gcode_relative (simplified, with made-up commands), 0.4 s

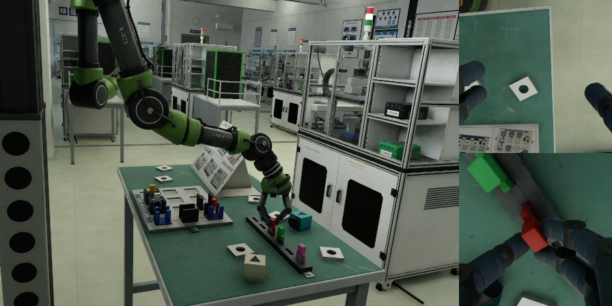R 581 -254 53, 0 0 -100, -87 50 0, 4, tips 0 -13 145, 12 12 146, -12 5 146. L 267 550 258, 0 0 -100, 17 99 0, 84, tips 0 52 146, 12 -50 147, -12 -50 147. Base. Camera 16 -1213 530, 38 89 -24, 93 -37 7

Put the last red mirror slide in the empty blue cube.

T1 G91 G1 X-0.1 Y0.3 Z21.3 A0.0 B0.0 C0.0 S0.0
T2 G91 G1 X0.0 Y0.0 Z0.0 A0.0 B0.0 C0.0 S84.8
